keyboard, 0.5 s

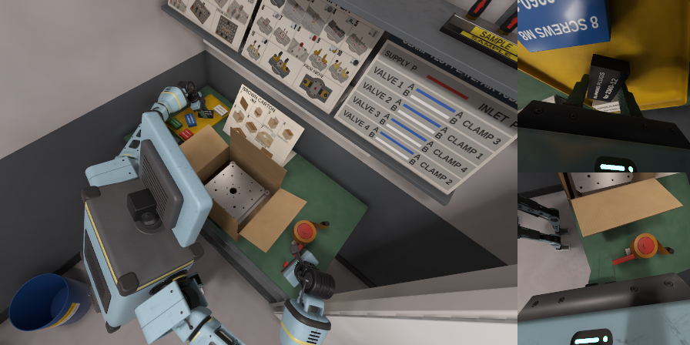R 205 901 173, -21 84 51, 73 -22 65, 0. L -196 1155 1052, 43 90 1, -1 -1 100, 48. Base. Camera 2038, 10 87 49, 99 -11 0

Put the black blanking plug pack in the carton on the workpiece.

L> a9 r108 s20 e5 x10
